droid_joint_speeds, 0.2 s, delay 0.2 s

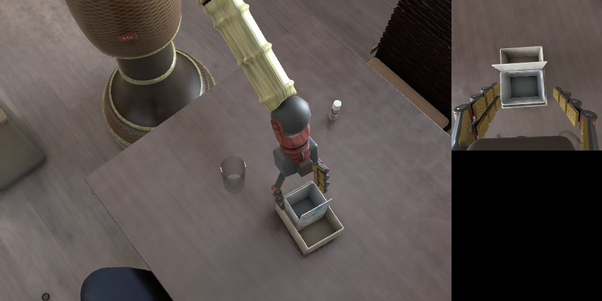R joints -30 59 14 49 -6 38 13, 814 428 138, 32 12 -94, 34 -94 0, 99. Torso joints 287. Camera 1170 235 1271, -41 2 -91, 13 99 -4

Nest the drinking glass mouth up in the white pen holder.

[0.10, -0.64, 0.34, 0.69, -0.22, -0.40, 0.38, 0.31, 0.000]
